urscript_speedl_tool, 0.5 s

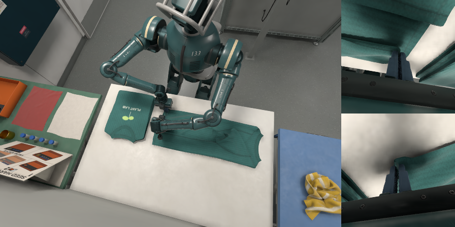R -96 1069 428, 10 97 -21, 96 -14 -22, 5. L -108 1044 349, 11 88 46, -97 0 24, 4. Base. Camera 1886, -6 93 35, 100 6 0

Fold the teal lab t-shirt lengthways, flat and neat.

speedl(in_tool([-0.001, -0.001, 0.000, 0.00, -0.01, 0.00]), a=5) # right
rq_move(254) # right
speedl(in_tool([-0.005, 0.031, -0.003, 0.00, 0.01, 0.00]), a=5) # left
rq_move(154) # left
set_base([0.000, 0.000, 0.000])
